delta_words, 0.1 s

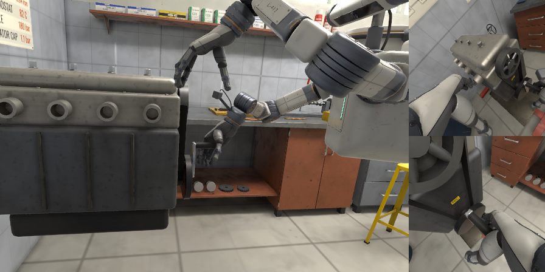R 30 261 770, -21 74 -63, -56 44 70, 62, tips 15 8 125, 21 85 125, 4 86 125, -12 86 122, -28 88 110. L 0 20 631, 0 100 0, 98 0 -18, 96, tips 15 12 123, 21 -106 124, 4 -106 125, -13 -107 122, -28 -104 102. Camera 1075, 2 23 97, 100 -7 0

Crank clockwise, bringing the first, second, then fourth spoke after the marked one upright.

R right 0 close 12t501511500i500492500m500493501r500492500l496503499 L right 0
